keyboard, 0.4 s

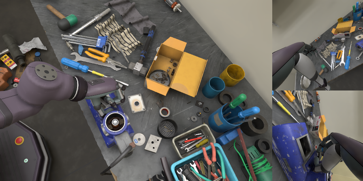R -22 587 202, 45 82 -37, 67 -3 74, 7, tips 15 24 121, 17 59 122, 7 35 74, -9 33 65, -23 33 58. L -286 357 488, 0 100 0, -87 0 -49, 114, tips 15 24 137, 21 -109 141, 4 -109 140, -13 -110 136, -28 -111 118. Camera 690, 6 91 41, 100 -7 0

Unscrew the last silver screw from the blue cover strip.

R> r1 s2 e20 l1 x6 thumb 0 7 -1 index 1 -9 -3 middle -1 0 0 ring 1 0 -1 little 1 -1 0
